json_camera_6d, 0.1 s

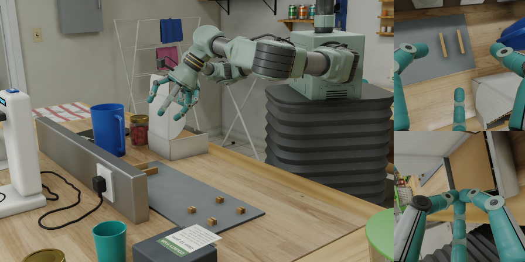R -50 -90 1629, -15 79 -59, 38 60 71, 0, tips 0 -8 146, 7 3 147, -6 4 146. L -100 -66 1338, -55 82 16, -71 -56 41, 92, tips 0 54 146, 47 -27 146, -47 -27 147. Base. Camera 508, -3 -96 -28
{"right": {"position": [-0.050, -0.090, 1.629], "rotation": [-0.915, 0.117, 0.387, 0.376, 0.598, 0.708], "gripper": 0.000, "thumb": [0.000, -0.008, 0.146], "index": [0.007, 0.003, 0.147], "middle": [-0.006, 0.004, 0.146]}, "left": {"position": [-0.100, -0.066, 1.338], "rotation": [-0.428, -0.116, -0.896, -0.714, -0.565, 0.414], "gripper": 0.092, "thumb": [0.000, 0.054, 0.146], "index": [0.047, -0.027, 0.146], "middle": [-0.047, -0.027, 0.147]}, "base": [0.000, 0.000, 0.000]}

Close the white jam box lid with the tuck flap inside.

{"right": {"position": [-0.099, -0.109, 1.648], "rotation": [-0.930, 0.112, 0.350, 0.342, 0.612, 0.713], "gripper": 0.000, "thumb": [0.000, -0.005, 0.144], "index": [0.002, 0.001, 0.144], "middle": [-0.002, 0.001, 0.144]}, "left": {"position": [-0.099, -0.071, 1.348], "rotation": [-0.430, -0.114, -0.895, -0.716, -0.561, 0.416], "gripper": 0.092, "thumb": [0.000, 0.054, 0.146], "index": [0.046, -0.027, 0.146], "middle": [-0.047, -0.027, 0.147]}, "base": [0.000, 0.000, 0.000]}
